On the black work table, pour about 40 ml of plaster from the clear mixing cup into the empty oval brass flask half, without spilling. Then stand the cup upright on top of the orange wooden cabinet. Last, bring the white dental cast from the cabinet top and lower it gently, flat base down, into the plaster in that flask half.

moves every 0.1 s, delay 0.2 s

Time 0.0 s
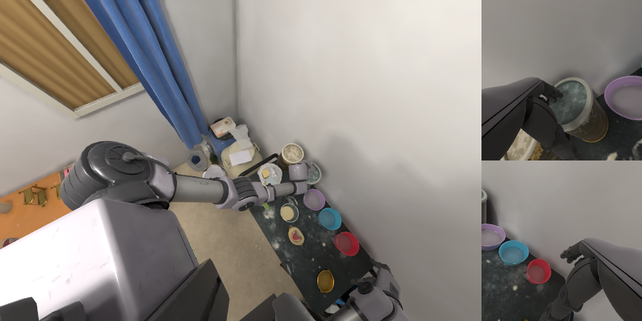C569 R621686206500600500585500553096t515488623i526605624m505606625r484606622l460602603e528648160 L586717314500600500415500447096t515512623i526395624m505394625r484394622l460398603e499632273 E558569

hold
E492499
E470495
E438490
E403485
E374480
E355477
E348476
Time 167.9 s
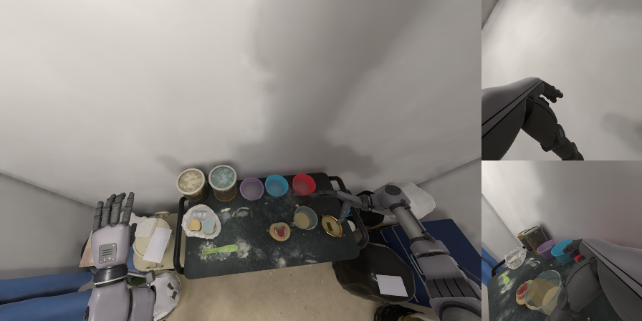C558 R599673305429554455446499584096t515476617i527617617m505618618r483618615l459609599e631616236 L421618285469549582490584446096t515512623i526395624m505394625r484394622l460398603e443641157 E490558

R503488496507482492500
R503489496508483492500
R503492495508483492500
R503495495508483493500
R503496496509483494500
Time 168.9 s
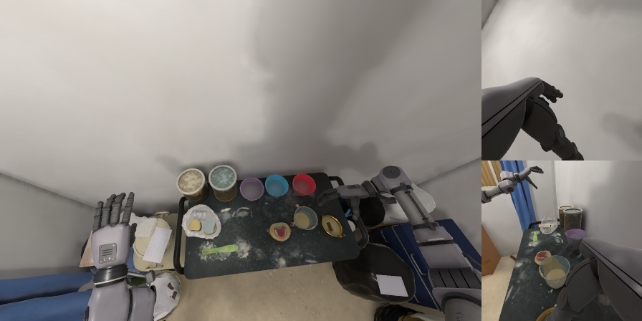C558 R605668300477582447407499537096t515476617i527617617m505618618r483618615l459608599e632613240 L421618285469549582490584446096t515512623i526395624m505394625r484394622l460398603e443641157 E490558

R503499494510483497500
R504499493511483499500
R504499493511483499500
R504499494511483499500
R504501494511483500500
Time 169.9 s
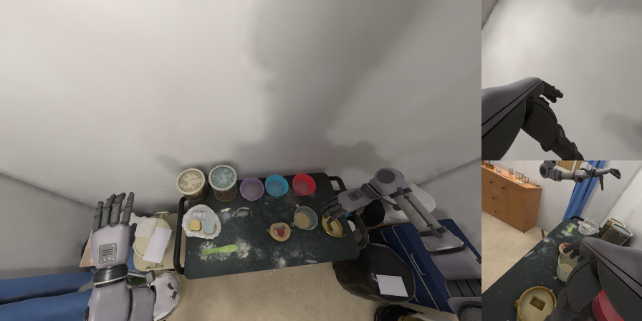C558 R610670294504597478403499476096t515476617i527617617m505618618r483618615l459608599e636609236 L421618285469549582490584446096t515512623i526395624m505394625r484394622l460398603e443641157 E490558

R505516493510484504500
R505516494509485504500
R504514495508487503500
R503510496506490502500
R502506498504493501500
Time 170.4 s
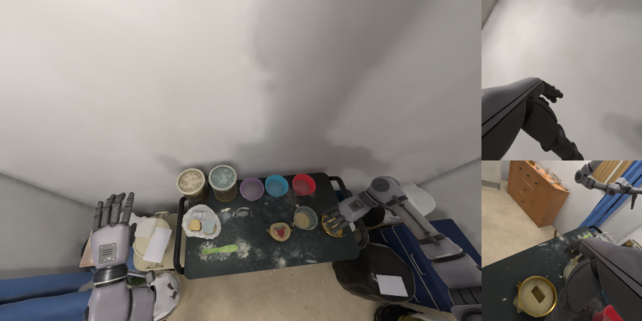C558 R613678292501600496413499450096t515476617i527617617m505618618r483618615l459608599e636610232 L421618285469549582490584446096t515512623i526395624m505394625r484394622l460398603e443641157 E490558

hold
hold
hold
Ri500500501l500502499
Rt500502501i500498502m500499500r500495502l500501499
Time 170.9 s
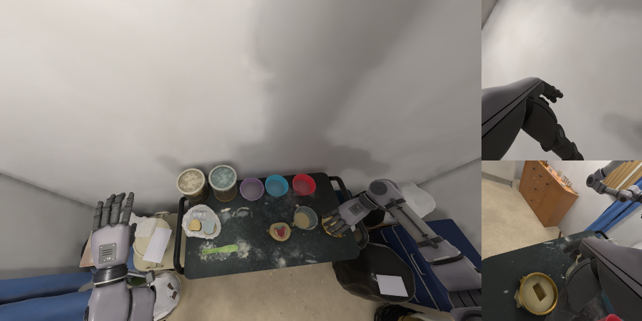C558 R613680291500600500417500445096t515476617i527617617m505618618r483618615l459608599e636611231 L421618285469549582490584446096t515512623i526395624m505394625r484394622l460398603e443641157 E490558

Rt500506503i499493505m500496503r503467504l503487506
Rt500510505i499491506m500492506r506432483l510454506
Rt500511505i499491505m500490506r505431459l514432481
Ri499493503m500492504r503457450l511444457
Rt500503502r501486470l505474457
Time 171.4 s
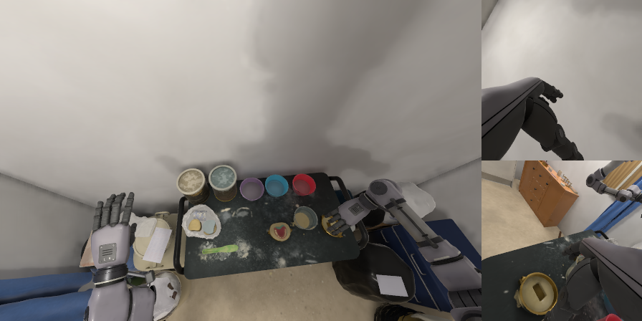C558 R613680291500600500417500445096t515484621i526610623m505611623r488553601l468564604e636611231 L421618285469549582490584446096t515512623i526395624m505394625r484394622l460398603e443641157 E490558

Rl500496476
Rr500500495
Rl500500497
R500503499
R501512499
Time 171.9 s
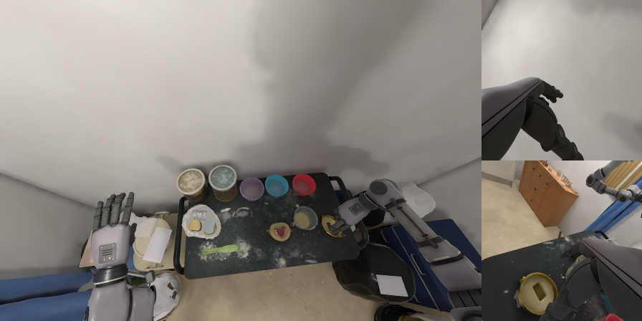C558 R613680291500600500417500445096t516487623i526605624m505607625r489540567l473537560e636611231 L421618285469549582490584446096t515512623i526395624m505394625r484394622l460398603e443641157 E490558

R501521498
R500529498
R501532498
R500529499
R500523499
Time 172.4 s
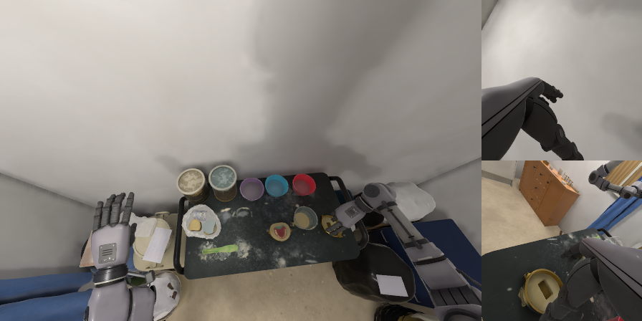C558 R614691291500600499417499445096t516487623i526605624m505607625r489540566l473537559e629620231 L421618285469549582490584446096t515512623i526395624m505394625r484394622l460398603e443641157 E490558

R500520500
R501520500501500500500
R500518500
R500514500
R500507500
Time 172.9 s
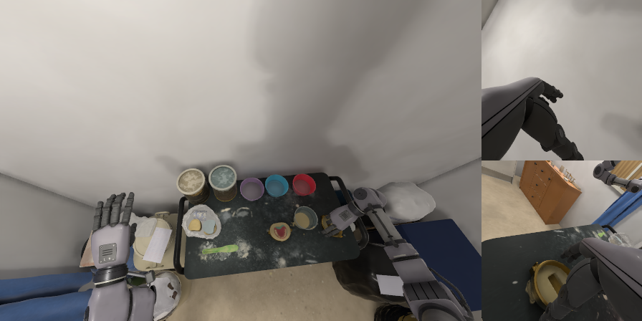C558 R614702290499600500417499445096t516487623i526605624m505607625r489540566l473537559e621628233 L421618285469549582490584446096t515512623i526395624m505394625r484394622l460398603e443641157 E490558

hold
hold
hold
hold
Rt499503501i499494501m500497500
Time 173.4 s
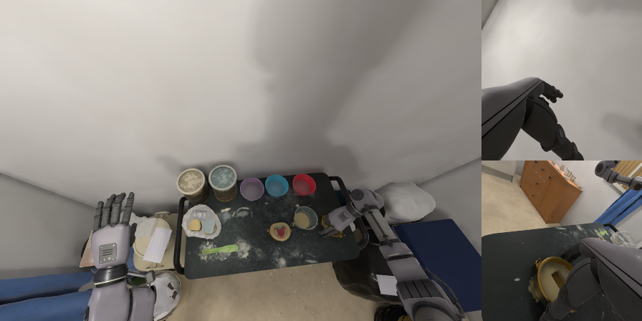C558 R614704290500600500417500445096t516487623i526605624m505607625r489540566l473537559e620629233 L421618285469549582490584446096t515512623i526395624m505394625r484394622l460398603e443641157 E490558

Rt499506501i499491501m500494500
Ri499492501
Rt500504500i499494500m500494500
Rt500505500i499494500m500494500
Rt500506500m500494500
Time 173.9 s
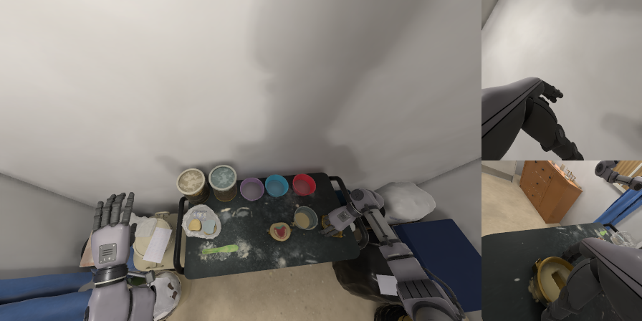C558 R614704290500600500417500445089t515494624i525596625m505600625r489540566l473537559e620629233 L421618285469549582490584446096t515512623i526395624m505394625r484394622l460398603e443641157 E490558

Rt500507500i499494500m500494500
Rt500502500i500499500m500494500
Rm500495500
Rt500504501i500498501m500499501
Rt501517501i499492501m500495500r500500498l500500499
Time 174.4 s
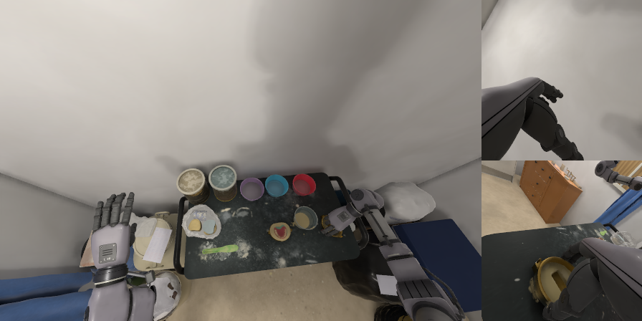C558 R614704290499600500417500445080t515497624i525592625m505593625r489540566l473537559e620629233 L421618285469549582490584446096t515512623i526395624m505394625r484394622l460398603e443641157 E490558

Rt501529499i499486500m500489499r500500497l500500498
Rt502537497i499481499m500483498l500500497
Rr500500497
Rm500483498r500500497l500500498
Ri499481500l500500498
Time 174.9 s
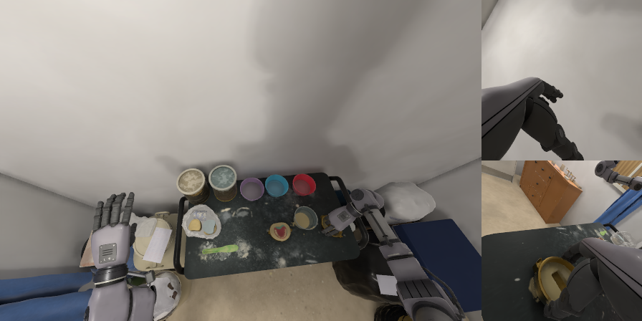C558 R614704290499600500417500445076t515501624i525591625m505592625r489540563l473537557e620629233 L421618285469549582490584446096t515512623i526395624m505394625r484394622l460398603e443641157 E490558

Rr500500497l500500498
hold
Rr500501497l500501498
hold
hold
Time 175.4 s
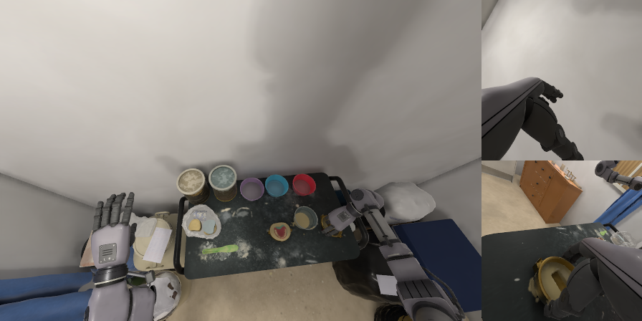C558 R614704290500600500417500445076t515501624i525592625m505592625r489540559l473537554e620629233 L421618285469549582490584446096t515512623i526395624m505394625r484394622l460398603e443641157 E490558

R500493500r500501498l500501498
R500487500
R501484501
R501484501
Rr500501499l500501499
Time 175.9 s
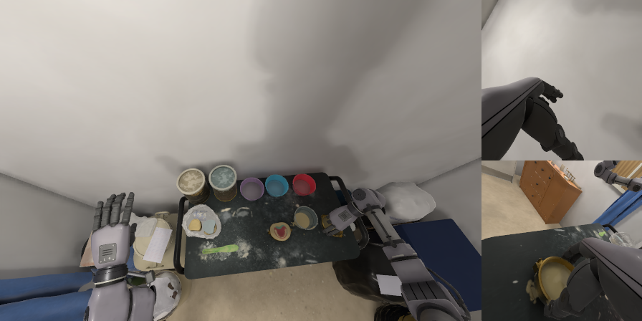C558 R614700290500600500417500445076t515501624i525592625m505592625r488542556l473539551e623626232 L421618285469549582490584446096t515512623i526395624m505394625r484394622l460398603e443641157 E490558

R500495500
hold
hold
hold
hold
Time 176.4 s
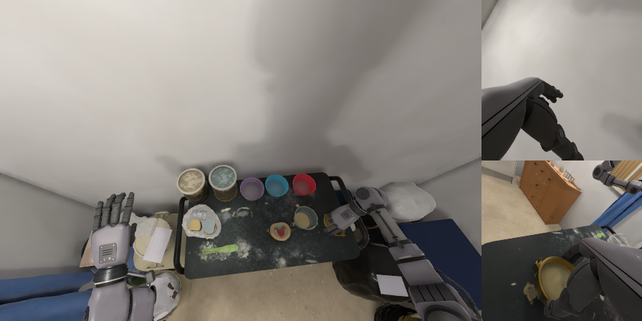C558 R614697290500600500417500445076t515501624i525592625m505592625r488543555l472540550e625625231 L421618285469549582490584446096t515512623i526395624m505394625r484394622l460398603e443641157 E490558

hold
hold
hold
R500492500
R500484500
